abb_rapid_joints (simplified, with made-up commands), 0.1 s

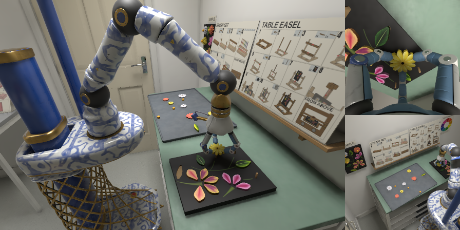R joints 33 35 3 96 -3 49 -44, 487 -247 60, 0 0 -100, 96 28 0, 47, tips 0 -31 136, 28 16 134, -28 16 134. Torso joints 528. Base. Camera 260 -673 470, 14 86 -49, 98 -20 -6
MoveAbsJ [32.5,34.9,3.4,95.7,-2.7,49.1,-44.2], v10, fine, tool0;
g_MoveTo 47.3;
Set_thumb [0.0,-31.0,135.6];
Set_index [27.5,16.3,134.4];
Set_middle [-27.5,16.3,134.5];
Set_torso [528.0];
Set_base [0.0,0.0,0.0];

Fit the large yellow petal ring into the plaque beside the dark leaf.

MoveAbsJ [32.6,35.5,3.5,96.2,-2.9,48.0,-44.6], v40, fine, tool0;
g_MoveTo 32.6;
Set_thumb [0.0,-14.7,127.4];
Set_index [5.5,3.8,122.1];
Set_middle [-5.5,3.8,122.1];
Set_base [0.0,-0.2,0.0];
